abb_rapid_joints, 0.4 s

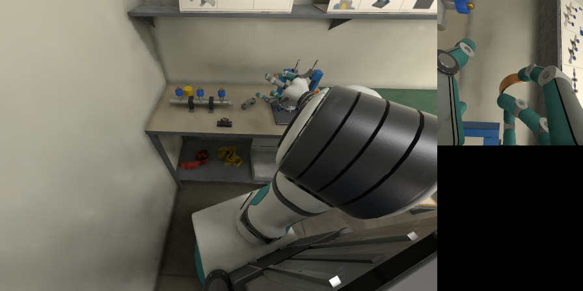R joints 60 -10 133 102 75 -76, 476 -240 220, 98 20 2, 14 -74 66, 68, tips 0 -81 147, 32 -12 148, -6 -7 130, -22 28 149, -75 -24 147. Torso joints 367. Base. Camera 11 161 525, 57 -20 -80, -33 -94 0
MoveAbsJ [59.8,-9.6,133.4,101.6,75.4,-76.5], vmax, fine, tool0;
g_MoveTo 67.9;
Set_thumb [0.0,-81.4,146.6];
Set_index [31.6,-12.4,148.5];
Set_middle [-5.6,-7.3,129.7];
Set_ring [-21.8,27.6,148.6];
Set_little [-75.5,-24.5,146.8];
Set_torso [366.7];
Set_base [0.0,0.0,0.0];

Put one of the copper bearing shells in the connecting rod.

MoveAbsJ [59.7,-10.1,133.0,101.4,75.1,-75.6], vmax, fine, tool0;
g_MoveTo 53.0;
Set_thumb [0.0,-81.5,146.6];
Set_index [21.8,-6.4,145.1];
Set_middle [-5.7,-7.4,129.5];
Set_ring [-12.8,20.0,145.3];
Set_little [-75.7,-24.6,146.8];
Set_torso [325.9];
Set_base [-0.1,0.2,0.0];
